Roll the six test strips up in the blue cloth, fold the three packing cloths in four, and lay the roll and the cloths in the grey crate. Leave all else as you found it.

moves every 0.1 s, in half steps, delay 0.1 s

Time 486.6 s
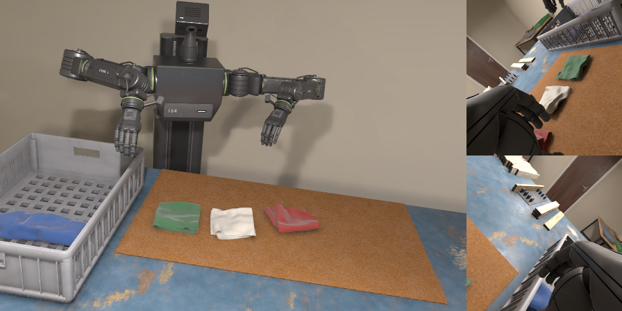C524 R444642562500600492506492401044t513509604i517565605m503566605r490565602l477569592e380603632 L544654636492599485541517590040t513487604i518434605m503435605r489434602l477432592e590628729

R590530554t500501500e554480487
R582542553501498498500t500501500e555480488
R576554552503498500500t500501500e556488486
R569564551e552506483
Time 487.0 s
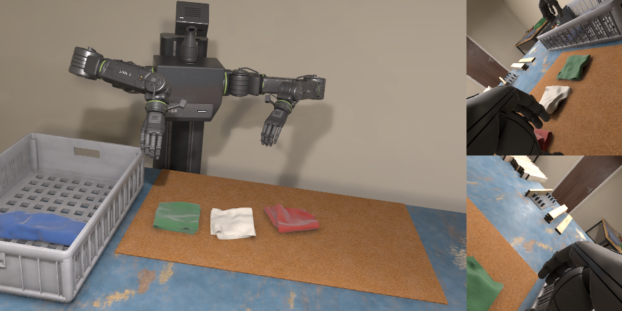C524 R460646570500600493508493401039t513512604i517564605m503564605r490565602l477567592e389600629 L544654636492599485541517590040t513487604i518434605m503435605r489434602l477432592e590627729

R564574548503498500500e551516480
R555578544
R545582537
R531582529501498498500
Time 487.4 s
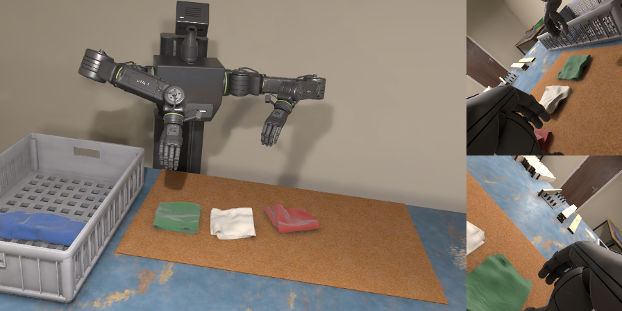C524 R472658578500600494509494401038t513514604i517564605m503565605r490565602l477567592e397602626 L544654636492599485541517590040t513487604i518434605m503435605r489434602l477432592e590627729

R518576520
R506570512
R501558506e514526490
R499550504500500500500
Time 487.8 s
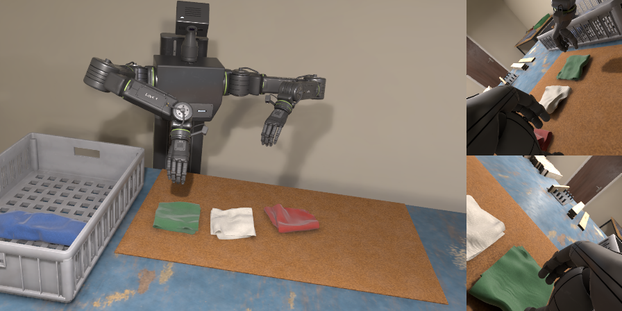C524 R476672582500600495510495401038t513514604i517564605m503565605r490565602l477567592e402608623 L544654636492598485541517590040t513487604i518434605m503435605r489434602l477432592e590627729

R499536504
R498526503
hold
hold
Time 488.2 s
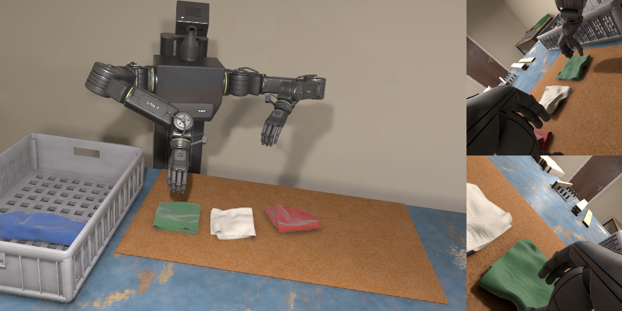C524 R477679583500600495510495401038t513514604i517564605m503565605r490565602l477567592e403611622 L544654636492598485541517590040t513487604i518434605m503435605r489434602l477432592e590627729

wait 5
R497498500
hold
hold
R499510502
R499520502
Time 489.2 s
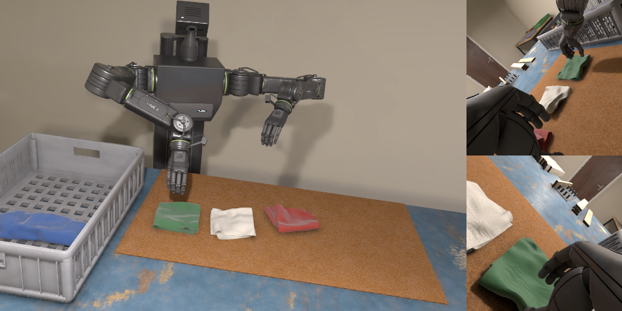C524 R476680583500600495510495401038t513514604i517564605m503565605r490565602l477567592e403611622 L544654636492598485541517590040t513487604i518434605m503435605r489434602l477432592e590627729

R499532502
R499536502
R499538502
R500538503
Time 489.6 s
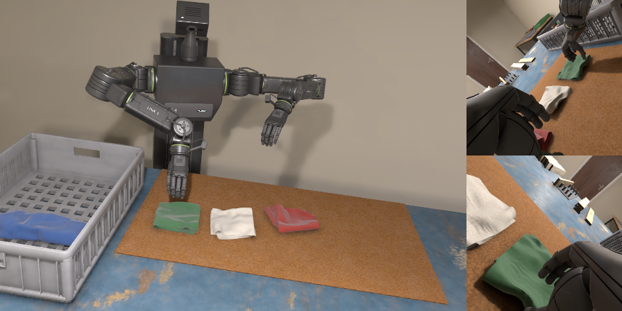C524 R477685583500600495510495401038t513514604i517564605m503565605r490565602l477567592e404614622 L544654636492598485541517590040t513487604i518434605m503435605r489434602l477432592e590627729

R500538503e512516496
R500536503
R499530502
R499522502
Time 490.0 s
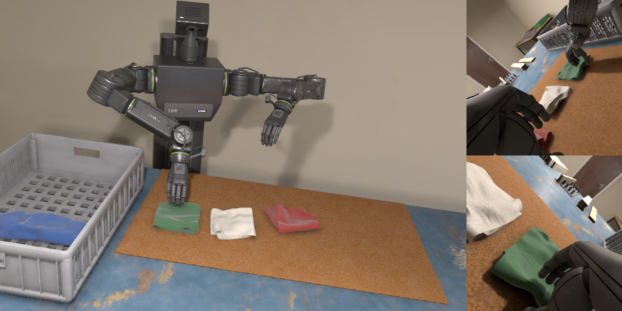C524 R477691583500600495510495401038t513514604i517564605m503565605r490565602l477567592e406617621 L544654636492598485541517590040t513487604i518434605m503435605r489434602l477432592e590627729

R499512502
R499506502
hold
hold
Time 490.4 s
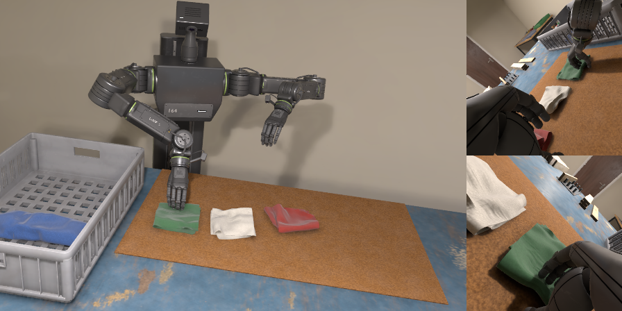C524 R477694583500600495510495401038t513514604i517564605m503565605r490565602l477567592e407619621 L544654636492598485541517590040t513487604i518434605m503435605r489434602l477432592e590627729

hold
R497498500t500501500i500499500m500499500r500499500l500499500
Rt500505500i500495500m500495500r500495500l500495500
R497498498
R498498496t500504500i500495500m500495500r500495500l500495500
Rt500504500i500495500m500495500r500495500l500495500
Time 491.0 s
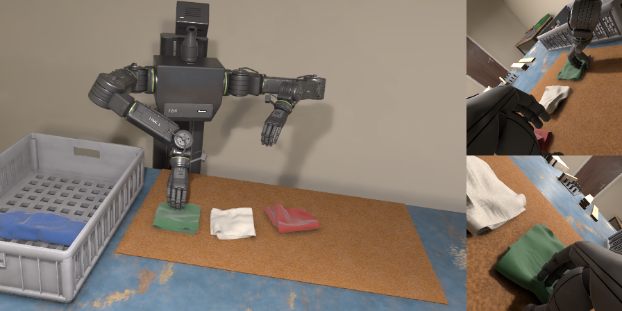C524 R477695582500600495510495401030t513518604i517560605m504560605r490561602l477562592e407619621 L544654636492598485541517590040t513487604i518434605m503435605r489434602l477432592e590627729

R500500497t500504500i500495500m500495500r500495500l500495500
Rt500504500i500495500m500495500r500495500l500495500
R500498497t500504500i500495500m500495500r500495500l500495500
R498498496t500504500i500495500m500495500r500495500l500495500
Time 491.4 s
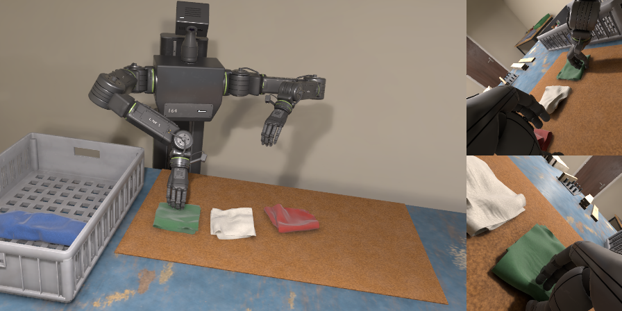C524 R477695582500600495509495401019t513522604i517554605m504554605r490555602l477556592e407619620 L544654636492598485541517590040t513487604i518434605m503435605r489434602l477432592e590627729

Rt500504500i500494500m500495500r500495500l500494500
R497498498t500504500i500494500m500495500r500495500l500494500
R498498499t499504500i500494500m500495500r500495500l500494500
R500498497t499505500i500494500m500494500r500495500l500494500
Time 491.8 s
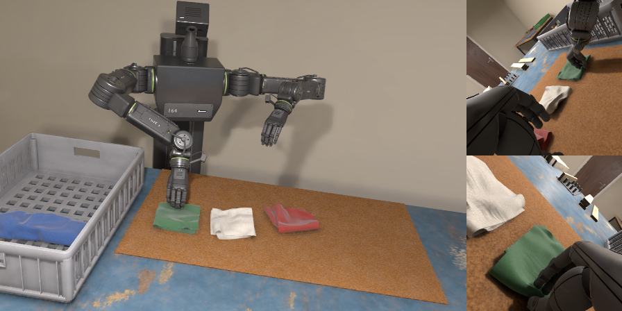C524 R477694581500600495510495401008t513526604i517547606m504548606r490548602l477549592e407619620 L544654636492598485541517590040t513487604i518434605m503435605r489434602l477432592e590627729

R500498497t500505500i500494499m500494500r500495500l500494500
R500500497t500505500i500493498m500494500r500495500l500494500
R497500498t500506499m500494499r500494500l500495500
R497500498t500507499
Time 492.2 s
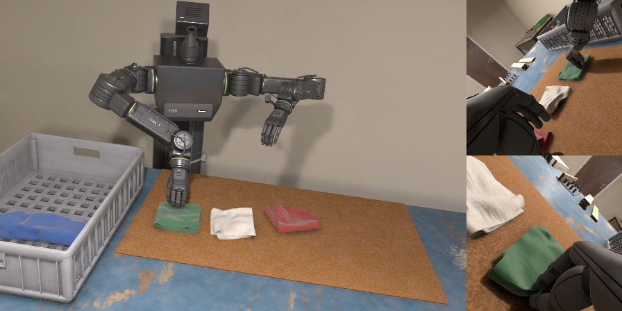C524 R477694580500600495510495401000t512529605i518542605m503542606r490542603l476542592e407620620 L544654636492598485541517590040t513487604i518434605m503435605r489434602l477432592e590627729

R498498496t500506499i500499500m500498499
Rt501511497i500496498m500496498
R500498497t501515495i499492497m501495497
Rm501494497
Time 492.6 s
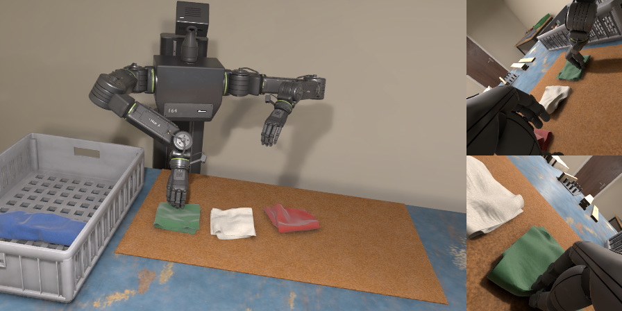C524 R477694580500600495510495401000t513530606i518541605m503542606r490539603l477540592e407620620 L544654636492598485541517590040t513487604i518434605m503435605r489434602l477432592e590627729

hold
Rt501515495
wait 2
R497488500t502521492i499490496m500492496
R498476499t503526489i499487494m500491495
R498464499
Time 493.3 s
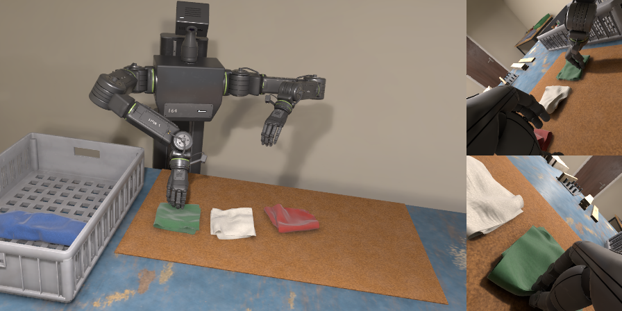C524 R477694579500600495510495401000t512530605i517541605m503542607r490539603l477540592e407620620 L544654636492598485541517590040t513487604i518434605m503435605r489434602l477432592e590627729

R497460498t503526489m502492496
R497458498
R497458498e497476505
R498464499e499478504
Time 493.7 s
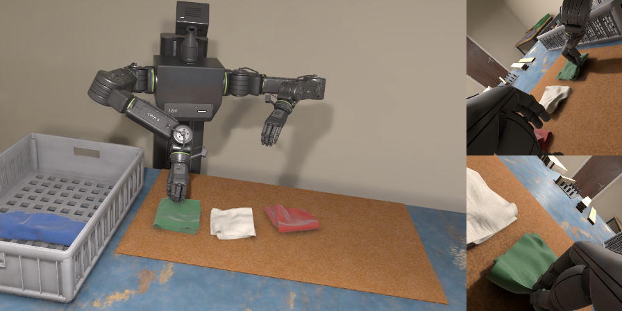C524 R477688579500600495510495401000t513532605i516542605m502539606r490539602l477540592e406617621 L544654636492598485541517590040t513487604i518434605m503435605r489434602l477432592e590627729

R498472499
hold
R497492500
hold
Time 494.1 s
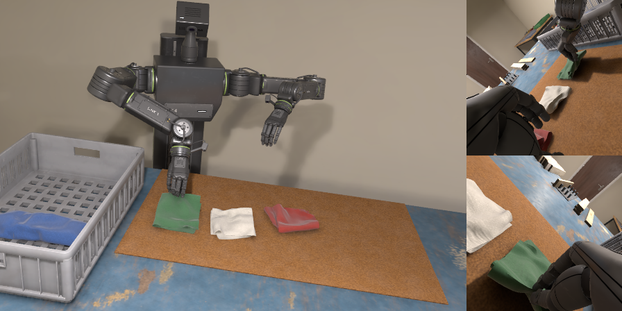C524 R477683578500600495510495401000t513532605i516543606m502539606r490539602l477540592e405613622 L544654636492598485541517590040t513487604i518434605m503435605r489434602l477432592e590627729

hold
R499498502
hold
R498490496498500499500
R498480489496500499500
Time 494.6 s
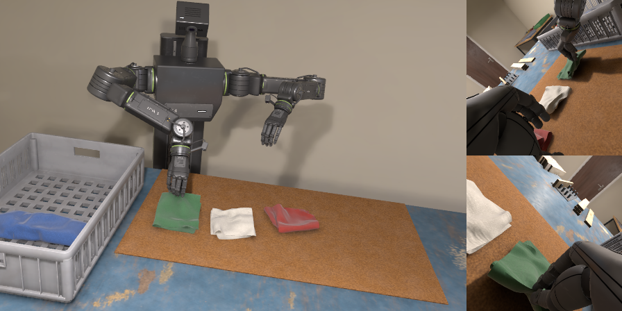C524 R477683578500600495510495401000t513532605i516543606m502539606r490539602l477540592e405613622 L544654636492598485541517590040t513487604i518434605m503435605r489434602l477432592e590627729

R498466482
R499460477493502500500
R498456474493502500500
R497454476491502499500
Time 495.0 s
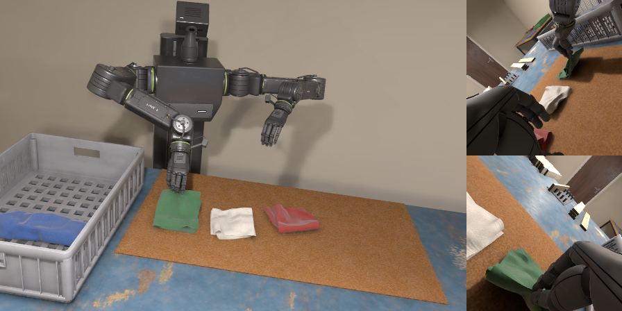C524 R478677575501600492509492401000t513532605i516543606m502539606r490539602l477540592e405612622 L544654636492598485541517590040t513487604i518434605m503435605r489434602l477432592e590627729

R496452475493502500500
R496452475493502500500e504478505
R495452477494502498500
R495452477494502498500
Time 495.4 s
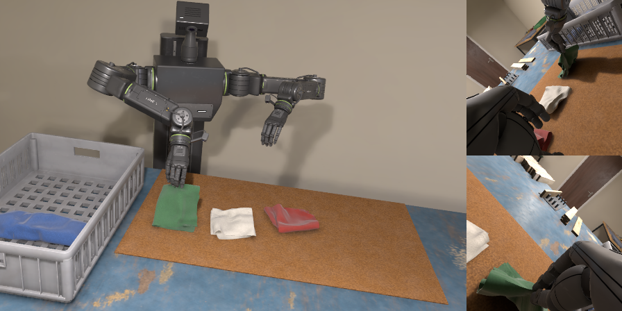C524 R477670570500599488508488401000t513532605i516542606m502539606r490539602l477540592e405609623 L544654636492598485541517590040t513487604i518434605m503435605r489434602l477432592e590627729

R493452478496504499500
R493452478496504499500
R492450480496504499500
R491450481496504499500
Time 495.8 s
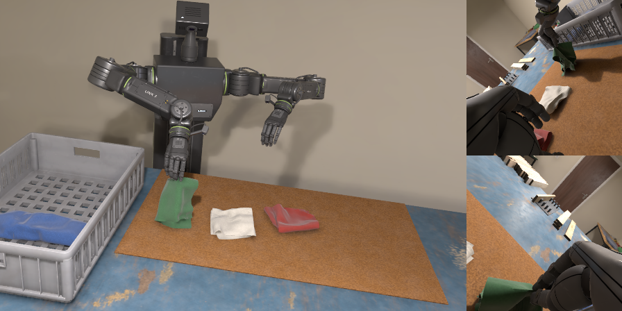C524 R477661566501599485506485401000t513532605i516542605m502539606r490539602l477540592e405606624 L544654636492598485541517590040t513487604i518434605m503435605r489434602l477432592e590627729

R491454481496504499500
R492458484497504500500
R494468488497504500500e508486506
R496476492
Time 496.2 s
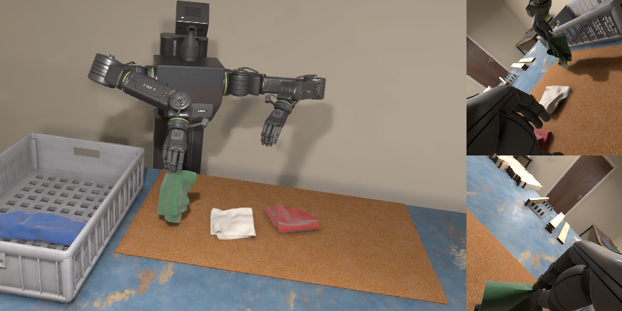C524 R475654563500599483503483402000t513532605i516542605m502539606r490539602l477540592e405603624 L544654636492598485541517590040t513487604i518434605m503435605r489434602l477432592e590627729

R496486495
hold
hold
hold
